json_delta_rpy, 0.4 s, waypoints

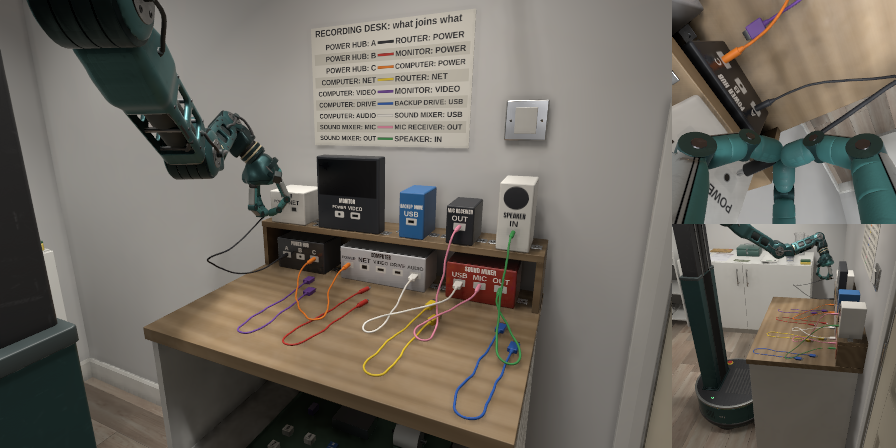R 616 199 163, 11 0 -99, -52 85 -5, 2, tips 0 -10 137, 5 3 134, -10 6 137. Base. Camera -258 -480 430, 85 46 -26, 47 -88 -2

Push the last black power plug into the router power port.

{"arm": {"position": {"x": 2.6, "y": 0.7, "z": 0.1}, "grip": 0.00, "thumb": {"thumb_x": 0.0, "thumb_y": 3.7, "thumb_z": -2.2}, "index": {"index_x": -0.8, "index_y": -0.9, "index_z": -0.3}, "middle": {"middle_x": 6.0, "middle_y": -3.0, "middle_z": -4.1}}, "base": {"forward": 0.2, "left": 0.0, "turn_left": 0.0}}
